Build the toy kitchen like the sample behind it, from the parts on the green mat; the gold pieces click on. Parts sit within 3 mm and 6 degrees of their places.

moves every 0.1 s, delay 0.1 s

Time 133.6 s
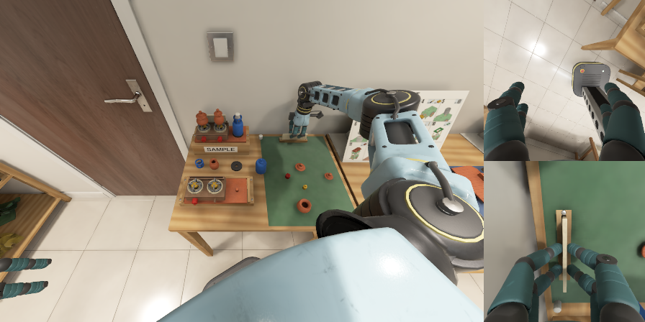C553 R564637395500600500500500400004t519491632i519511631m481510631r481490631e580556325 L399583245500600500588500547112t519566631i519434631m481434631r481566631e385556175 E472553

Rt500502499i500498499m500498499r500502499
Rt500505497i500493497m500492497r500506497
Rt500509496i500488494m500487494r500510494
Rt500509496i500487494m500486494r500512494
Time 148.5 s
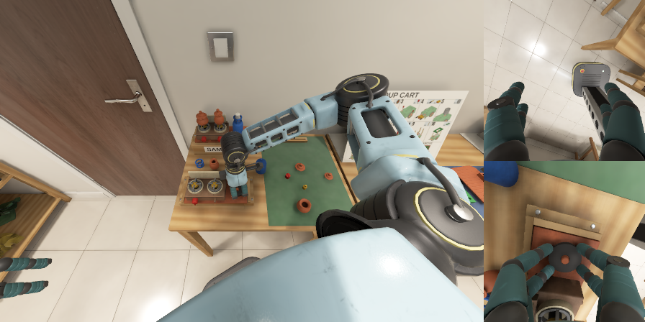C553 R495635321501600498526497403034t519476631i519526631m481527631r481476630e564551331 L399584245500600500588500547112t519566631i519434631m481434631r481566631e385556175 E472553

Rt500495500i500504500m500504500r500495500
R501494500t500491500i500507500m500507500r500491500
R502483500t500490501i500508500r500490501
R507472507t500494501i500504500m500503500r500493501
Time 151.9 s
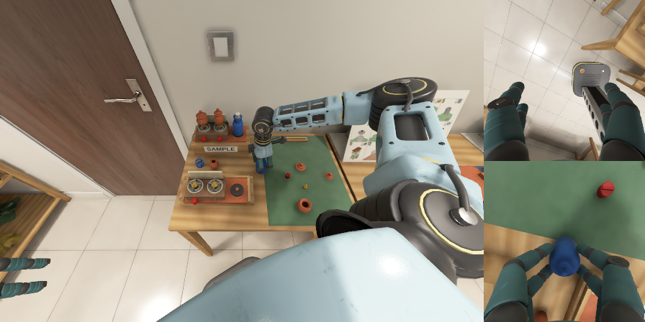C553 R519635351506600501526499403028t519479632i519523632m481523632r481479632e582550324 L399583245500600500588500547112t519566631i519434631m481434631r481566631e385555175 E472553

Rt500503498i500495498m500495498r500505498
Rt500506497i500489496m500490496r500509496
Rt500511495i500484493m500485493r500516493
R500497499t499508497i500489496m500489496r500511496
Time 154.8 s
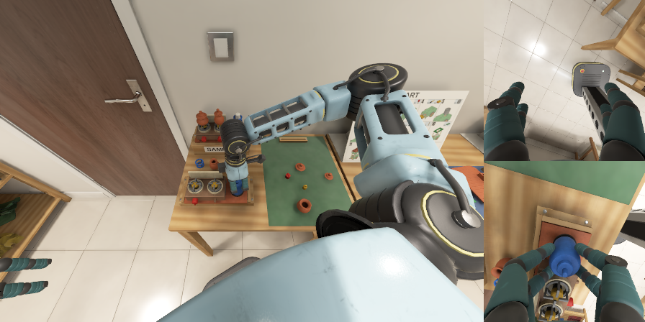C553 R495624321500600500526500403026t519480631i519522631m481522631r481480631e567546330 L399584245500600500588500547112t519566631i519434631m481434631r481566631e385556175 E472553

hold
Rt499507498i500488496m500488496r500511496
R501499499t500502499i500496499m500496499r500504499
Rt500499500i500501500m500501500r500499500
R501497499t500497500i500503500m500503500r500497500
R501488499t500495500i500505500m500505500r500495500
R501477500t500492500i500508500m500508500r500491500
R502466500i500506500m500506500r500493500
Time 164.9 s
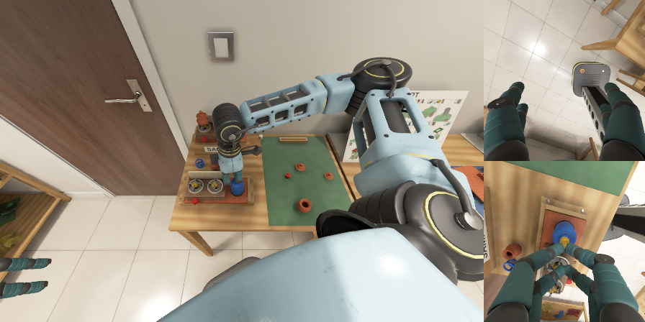C553 R490613320497600499526500403000t519493630i519508631m481505630r481496630e567543330 L399583245500600500588500547112t519566631i519434631m481434631r481566631e385556176 E472553

R502499500t500497500i500503500m500503500r500497500
R501489501t500495500i500505500m500505500r500495500
R497478503500498500500t500483500i500516499m500515500r500483500
R485474513500496500500t500476501i500524500m500523501r500476501
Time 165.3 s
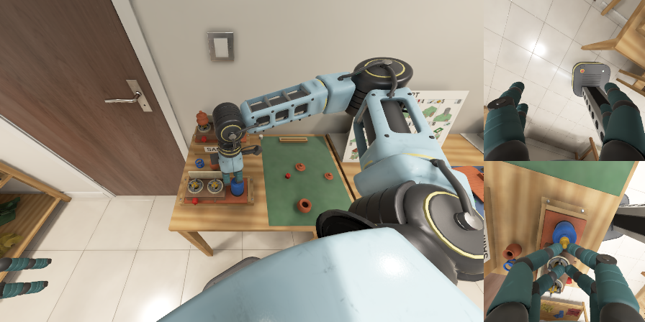C553 R490611320497600499526500403007t519489630i519512631m481510630r481492630e567542330 L399583245500600500588500547112t519566631i519434631m481434631r481566631e385556175 E472553

R472477523500494500500t500481501i500519500r500479501
R460487533500492500500t500491500i500511500r500486500
R454497539501491499500m500506500e453497505
R451506541501490500500i500501500m500503500
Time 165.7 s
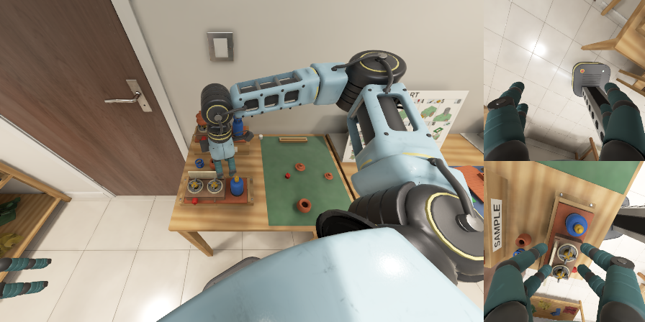C553 R479604329498600498534499406048t519468631i519532631m481531631r481469631e556540331 L399583245500600500588500547112t519566631i519434631m481434631r481566631e385556175 E472553

R451512542502489500500
R452519540502489500500
R454525539502489500500
R457533537502489500500
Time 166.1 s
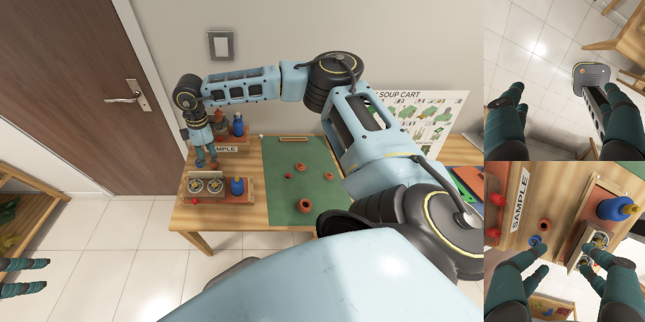C553 R462609343499600498546499411049t519468631i519533631m481532631r481468631e538544331 L399583245500600500588500547112t519566631i519434631m481434631r481566631e385556175 E472553

R461540533502489500500
R469548527502489500500
R477553520502490500500
R487550512502493501500
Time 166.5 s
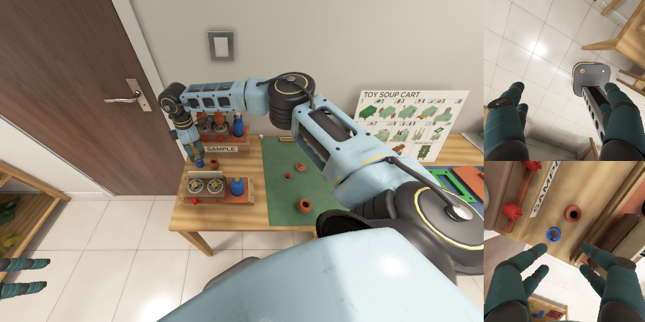C553 R451622352501600498555498417049t519468631i519533631m481532631r481467631e520554325 L399583245500600500588500547112t519566631i519434631m481434631r481566631e386556175 E472553

R495541506502495501500
R499526502
hold
hold
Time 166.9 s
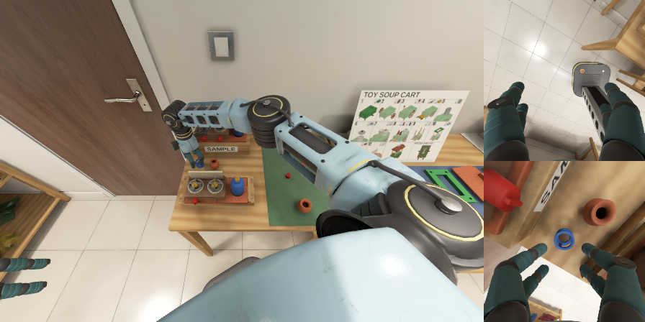C553 R449635354500600499560499420049t519468631i519533631m481532631r481467631e516560322 L399583245500600500588500547112t519566631i519434631m481434631r481566631e386556175 E472553

hold
hold
R502506499
R502512499
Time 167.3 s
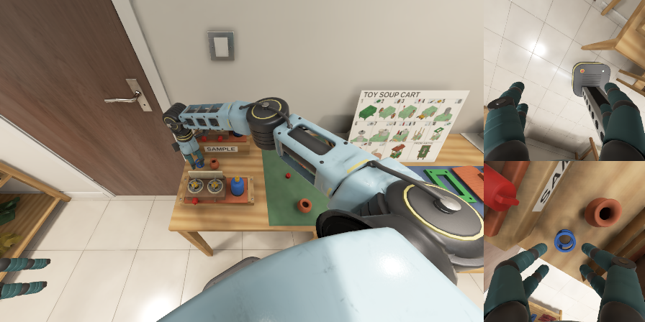C553 R449635355500600500560500420049t519468631i519533631m481532631r481467631e516561322 L399583245500600500588500547112t519566631i519434631m481434631r481566631e386556175 E472553

R502516499
R502514499
R502509499
hold
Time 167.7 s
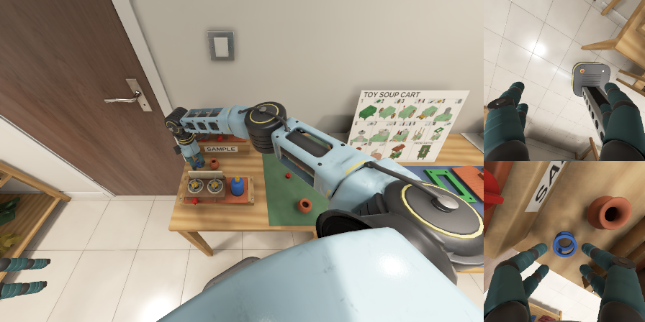C553 R449640354500600500560500420049t519468631i519533631m481532631r481467631e515563321 L399583245500600500588500547112t519566631i519434631m481434631r481566631e386556175 E472553

hold
hold
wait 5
R502499499t500512500i500488500m500488500r500512500
R502498499
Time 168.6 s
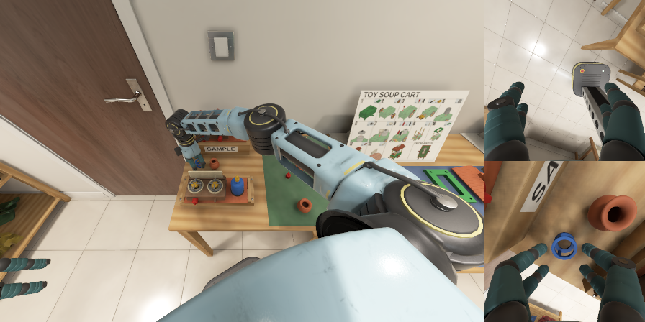C553 R449641354500600500560500420039t519473631i519528631m481528631r481472631e515563321 L399583245500600500588500547112t519566631i519434631m481434631r481566631e386556175 E472553

Rt500511500i500488500m500489500r500512500
Rt500501499i500496499m500497499r500503499
Rt500503498i500492497m500496498r500504498
hold
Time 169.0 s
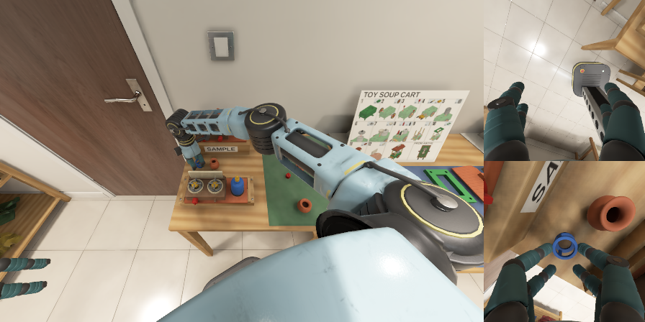C553 R449640354500600500560500420033t519476631i519525631m481520630r481480630e515563321 L399583245500600500588500547112t519566631i519434631m481434631r481566631e386556175 E472553

R502491499500502500500t500507499i500490498m500494499r500506499
R502476499500504500500m500495499
R506459496500507500500
R512446491500510500500
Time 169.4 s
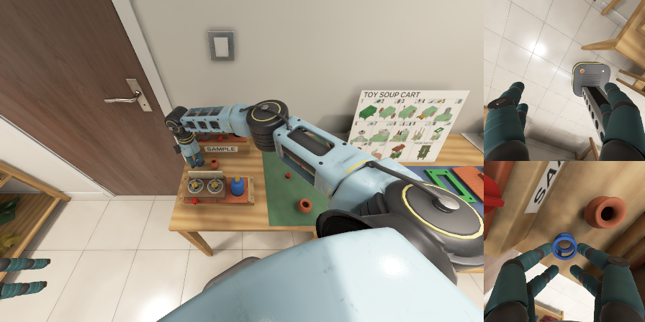C553 R450632354500600500556500417033t519477631i519525631m481515629r481485629e517560323 L399583245500600500588500547112t519566631i519434631m481434631r481566631e386556175 E472553

R520441484500514500500
R529441477500516500500
R537446471499518500500
R542452467499519500500e549468511
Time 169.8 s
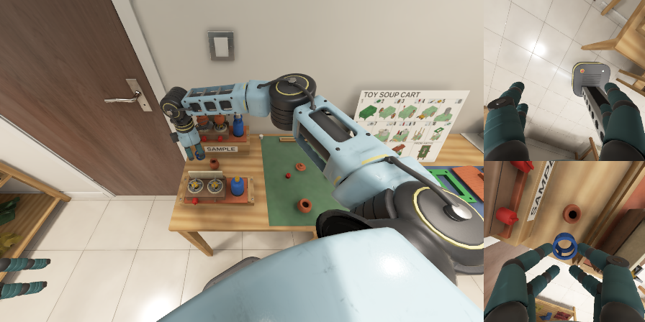C553 R457615348499600501542501409032t519477631i519525631m481515629r481485629e531548330 L399583245500600500588500547112t519566631i519434631m481434631r481566631e386556175 E472553

R547459463499519499500e551470506
R549465461499519499500
R552470459498519499500
R553475458498519499500
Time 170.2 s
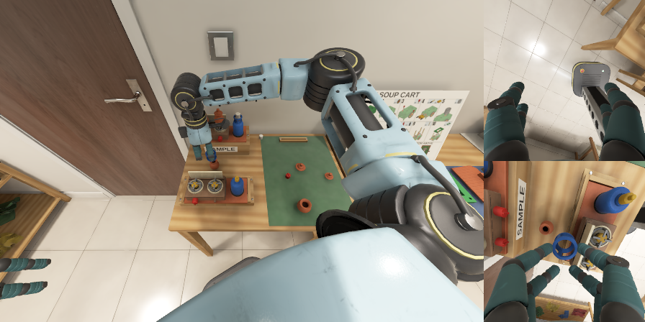C553 R472603336499600501521502402032t519477631i519525631m481515629r481485629e549538331 L399583245500600500588500547112t519566631i519434631m481434631r481566631e385556175 E472553

R552484459498517499500
R548495462499514499500
R537506470499511499500
R523515481499507499500
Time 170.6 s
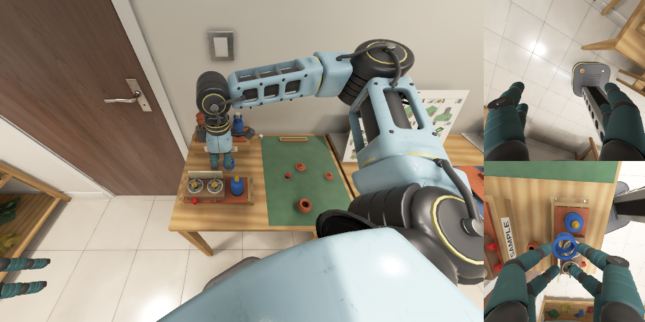C553 R488599323499600501504501400032t519477631i519525631m481515629r481485629e564537329 L399583245500600500588500547112t519566631i519434631m481434631r481566631e385556175 E472553

R512517490499504499500
hold
hold
R501501499
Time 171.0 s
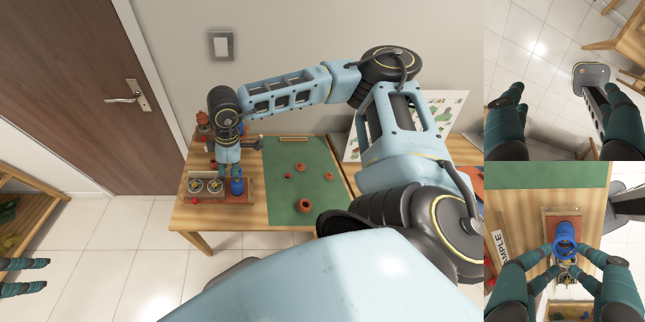C553 R491604321500600500500500400032t519477631i519525631m481515629r481485629e566539329 L399583245500600500588500547112t519566631i519434631m481434631r481566631e385556175 E472553

R501500499499500500500
hold
hold
R501502500499501500500
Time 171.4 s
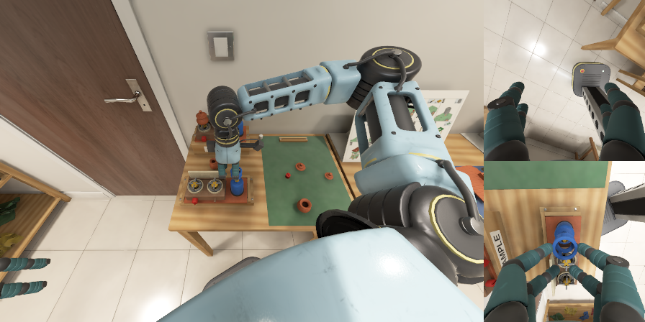C553 R490604321500600500500500400032t519477631i519525631m481515629r481485629e566539329 L399583245500600500588500547112t519566631i519434631m481434631r481566631e385556175 E472553

R502504500
R502507500
R501509500
R501511500
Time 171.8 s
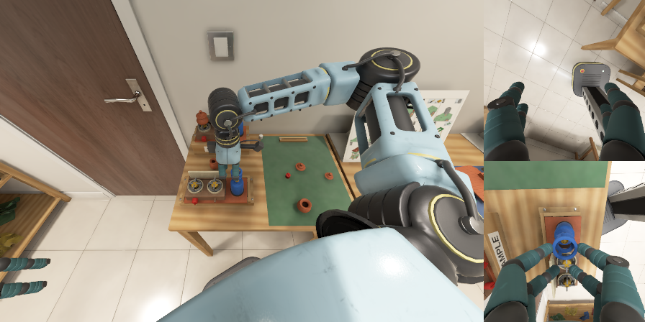C553 R491606321500600499499499400032t519477631i519525631m481515629r481485629e566540330 L399583245500600500588500547112t519566631i519434631m481434631r481566631e385556175 E472553

R501512499
R501513499
R501513499
R501513499500500501500
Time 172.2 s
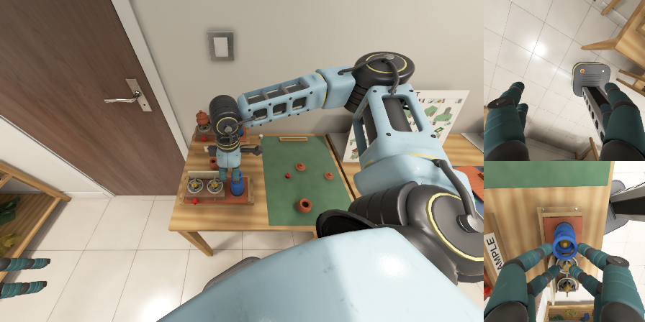C553 R491610321500600499499499400032t519477631i519525631m481515629r481485629e565541330 L399583245500600500588500547112t519566631i519434631m481434631r481566631e385556175 E472553

R501512500
R501509500
hold
R501501499
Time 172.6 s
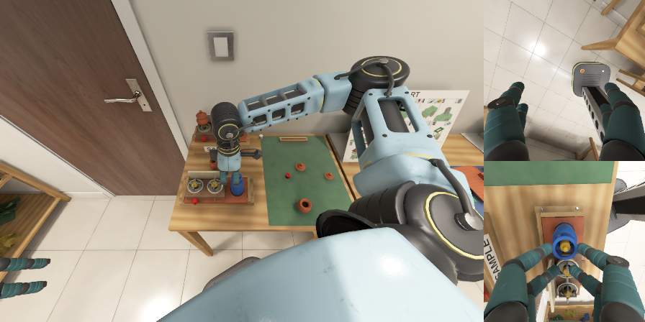C553 R491614321500600499499499400032t519477631i519525631m481515629r481485629e565543330 L399583245500600500588500547112t519566631i519434631m481434631r481566631e385556175 E472553

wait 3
Rt500503499i500495499
R501501500t500499500i500499500
Rt500498500i500502500m500502500r500498500
Rt500496500i500504500m500505500r500495500
Rt500492500i500508500m500512501r500487501
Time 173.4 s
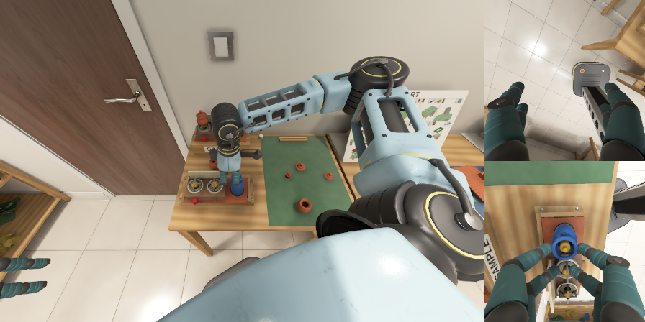C553 R491614321500600499499499400036t519475631i519527632m481515629r481484629e565543330 L399583245500600500588500547112t519566631i519434631m481434631r481566631e385556176 E472553

R501500499m500513502r500487501
Rt500497500i500502500m500511502r500489501
Rm500507501
hold
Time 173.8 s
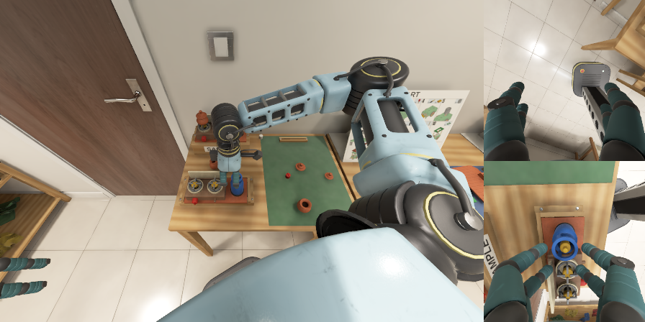C553 R491614321500600499499499400047t519469631i519532632m481529631r481471630e565543330 L399583245500600500588500547112t519566631i519434631m481434631r481566631e385556175 E472553

hold
R501493500500501500500e500495500
R502482501500502500500m500501500e502489498
R506475510500505500500r500499501
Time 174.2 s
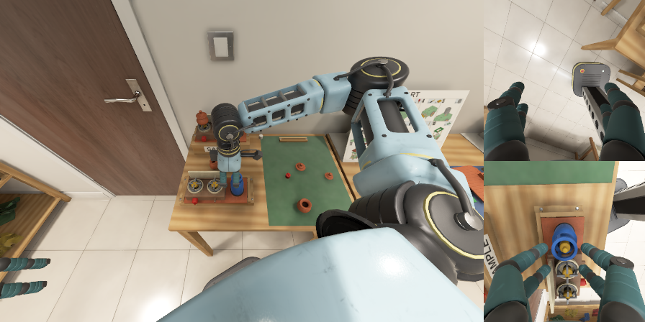C553 R491613321500600499499499400046t519469631i519531632m481530631r481470630e566542330 L399583245500600500588500547112t519566631i519434631m481434631r481566631e385556175 E472553

R513474525501508500500
R521479541501513500500
R526488553501516501500
R530495559502519501500
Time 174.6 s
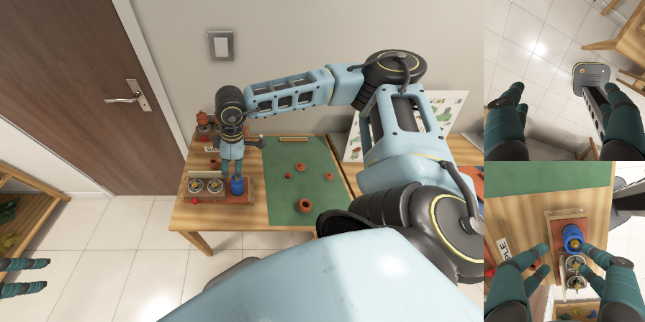C553 R496605333499600499486499401046t519469631i519531632m481531631r481469631e572540328 L399583245500600500588500547112t519566631i519434631m481434631r481566631e385556176 E472553

R531501561502521501500
R531505562502522500500
R531509562502523500500
R531512562503524501500e504504499
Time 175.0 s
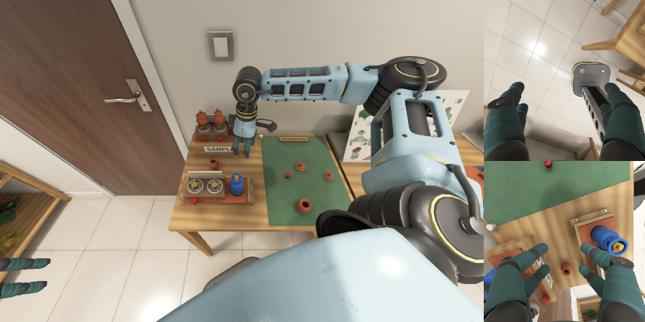C553 R504605351498600500465500406046t519469631i519531632m481531631r481469631e578542326 L399583245500600500588500547112t519566631i519434631m481434631r481566631e385556175 E472553

R531514561503524501500
R531517561503524502500
R531521559503524502500
R529526558503523502500
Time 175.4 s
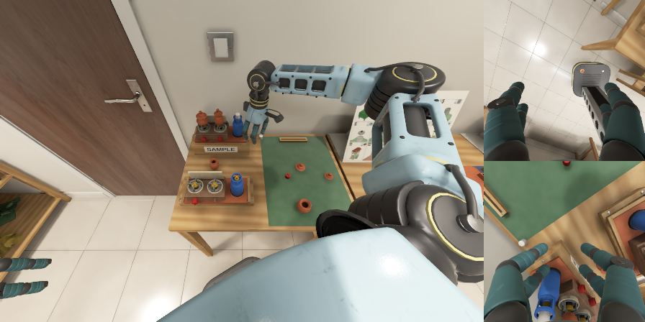C553 R514611371497600503441500419046t519469631i519531632m481531631r481469631e578545326 L399583245500600500588500547112t519566631i519434631m481434631r481566631e385556175 E472553

R527531555502522501500
R524538550502521501500
R521547541502520501500
R515549530503517501500
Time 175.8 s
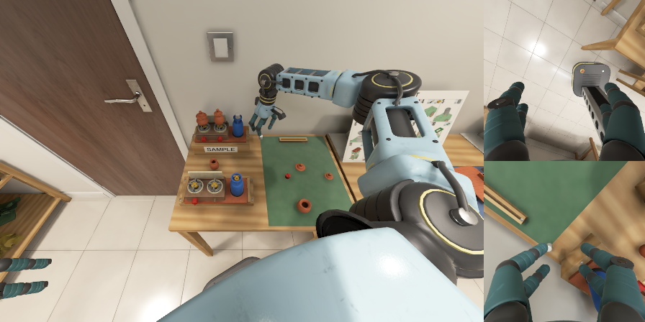C553 R524624391496600505421500439046t519469631i519531632m481531631r481469631e571551329 L399583245500600500588500547112t519566631i519434631m481434631r481566631e385556175 E472553

R510546517503513501500
R505534508502509501500
R502520502
hold
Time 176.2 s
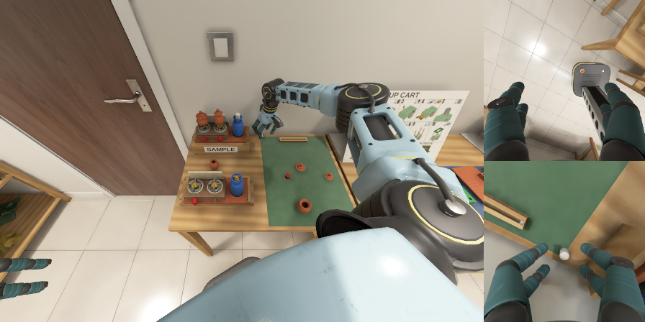C553 R526636396496600507414500450046t519469631i519531632m481531631r481469631e566557330 L399583245500600500588500547112t519566631i519434631m481434631r481566631e385556175 E472553

hold
hold
hold
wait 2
R499499499
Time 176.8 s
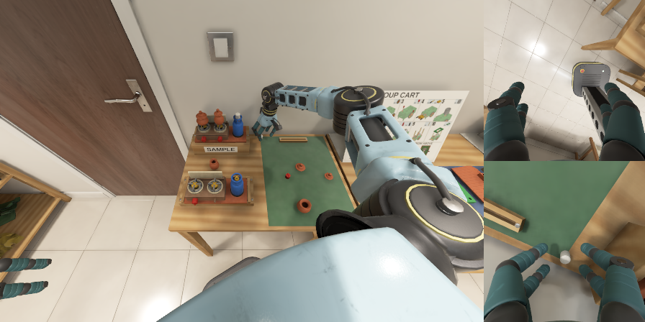C553 R526637396496600507413500450046t519469631i519531632m481531631r481469631e566557330 L399583245500600500588500547112t519566631i519434631m481434631r481566631e385556175 E472553

hold
hold
hold
hold
R501508498t500505500i500494500m500496501r500505500
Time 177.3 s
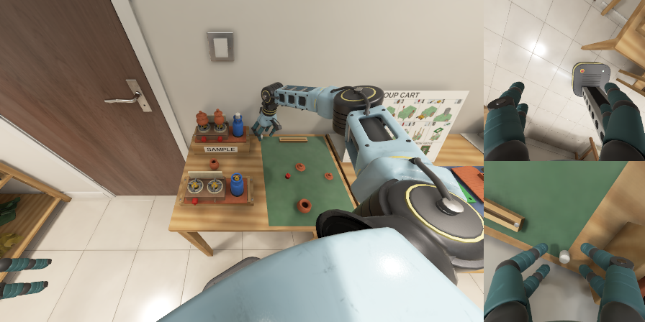C553 R526637396496600507413500450046t519469631i519531632m481531631r481469631e566557330 L399583245500600500588500547112t519566631i519434631m481434631r481566631e385556175 E472553

R501515498501500500500
R501519498t500505500i500494499m500495500r500506499
R500516498t500505500i500495500m500495500r500505500
R500510499i500494499m500495499r500505499
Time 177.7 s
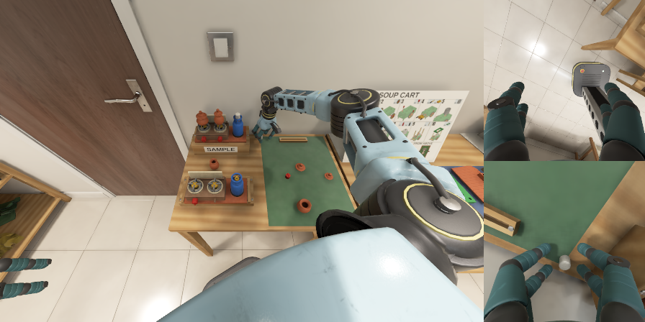C553 R526643396496600508413500450033t519476631i519525631m481525631r481475631e565559330 L399583245500600500588500547112t519566631i519434631m481434631r481566631e385556175 E472553

Ri500498500m500497500r500502500
R501501499t500503499i500495499m500495499r500505499
Rt499500500i500501500m500499500r500500501
Ri500501500r500500501
Rr500499500
Rt500504500i500496500m500496500r500506499
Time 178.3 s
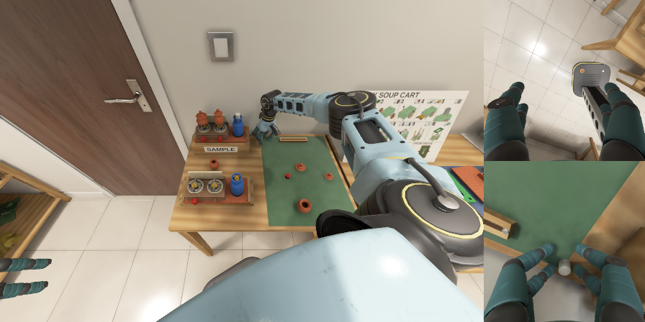C553 R526644396496600508413500450029t518477631i519523631m481522631r481477631e564560330 L399583245500600500588500547112t519566631i519434631m481434631r481566631e385556175 E472553

R500498499r500506499
Rt500505500r500505500
Rt500505500i500496500m500496500r500504500
Rt500504500i500496500m500496500r500504500
